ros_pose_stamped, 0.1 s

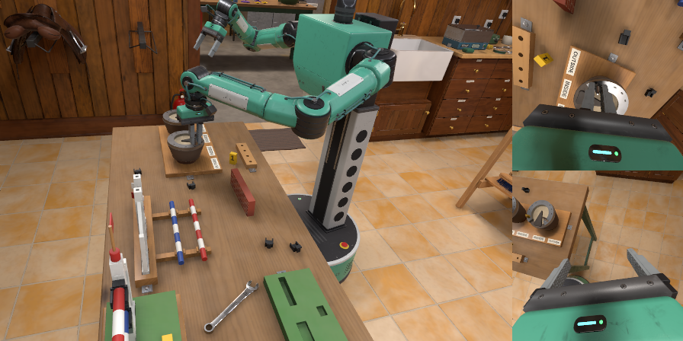R 456 -414 266, 56 12 -82, 20 -98 0, 110. L 678 105 119, 1 0 -100, 100 2 1, 12. Base. Camera 1030 1105 698, -43 -72 -55, -88 46 9
right_pose: {position: {x: 0.4563, y: -0.4135, z: 0.2663}, orientation: {x: -0.949, y: -0.098, z: -0.299, w: 0.031}}
right_gripper: {position: 0.1100}
left_pose: {position: {x: 0.6785, y: 0.1047, z: 0.1186}, orientation: {x: 0.698, y: 0.716, z: 0.004, w: 0.001}}
left_gripper: {position: 0.0121}
base: {forward: 0.0000, left: 0.0000, turn_left: 0.000}

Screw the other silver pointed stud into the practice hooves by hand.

right_pose: {position: {x: 0.4562, y: -0.4135, z: 0.2663}, orientation: {x: -0.949, y: -0.098, z: -0.299, w: 0.031}}
left_pose: {position: {x: 0.6778, y: 0.1045, z: 0.1186}, orientation: {x: 0.846, y: 0.533, z: 0.001, w: 0.000}}
left_gripper: {position: 0.0000}
base: {forward: -0.0001, left: 0.0001, turn_left: 0.000}
